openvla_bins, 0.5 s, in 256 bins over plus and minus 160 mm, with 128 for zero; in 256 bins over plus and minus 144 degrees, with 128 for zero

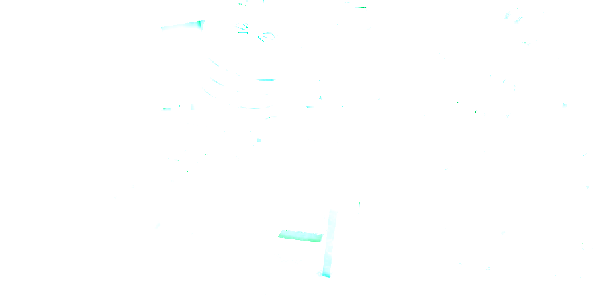R 316 -184 1102, 0 93 36, 79 -22 58, 128. L 31 -9 786, -1 93 36, 17 35 -92, 28. Base. Camera 403, 1 -93 -36

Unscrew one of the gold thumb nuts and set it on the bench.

128 128 128 128 128 128 255 128 128 127 128 181 148 56 128 128 128
